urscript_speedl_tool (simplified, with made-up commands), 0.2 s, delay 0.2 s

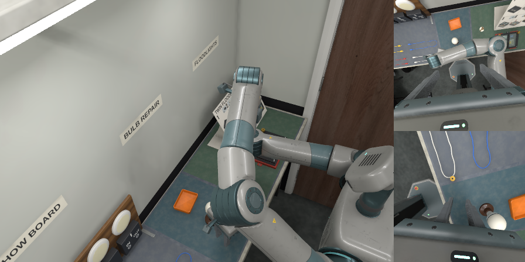R 35 1216 602, 1 100 0, -61 0 79, 39. L 111 782 715, 0 100 0, 49 0 87, 128. Base. Camera 1329, -4 71 71, 100 6 0

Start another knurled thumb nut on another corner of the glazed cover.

right: speedl(in_tool([0.083, -0.006, 0.140, 0.01, 0.00, -0.78]), a=5)
right: rq_move(176)
left: speedl(in_tool([0.000, -0.002, 0.000, 0.00, 0.00, 0.00]), a=5)
left: rq_move(0)
set_base([0.000, 0.000, 0.00])
